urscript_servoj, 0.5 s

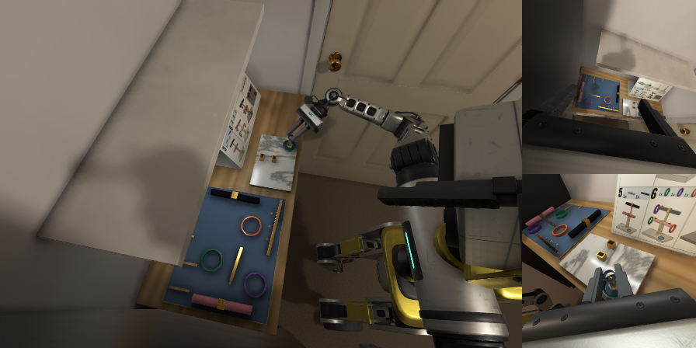R joints -41 46 50 98 -68 66 -69, 331 -484 96, 70 48 -53, 56 -83 0, 21. L joints 152 26 -68 75 -73 108 57, 317 91 681, 69 -27 -67, -21 -96 16, 110. Torso joints 420. Base. Camera 413 122 887, 3 -47 -88, -100 -5 -1
servoj([-0.7191, 0.8054, 0.8675, 1.7157, -1.1951, 1.1587, -1.2077]) # right
rq_move(206) # right
servoj([2.6531, 0.4470, -1.1845, 1.3103, -1.2664, 1.8934, 0.9911]) # left
rq_move(0) # left
set_torso([0.420])
set_base([0.000, 0.000, 0.0000])

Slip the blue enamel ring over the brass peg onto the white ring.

servoj([-0.6866, 0.7899, 0.7926, 1.6694, -1.2155, 1.1308, -1.2682]) # right
rq_move(220) # right
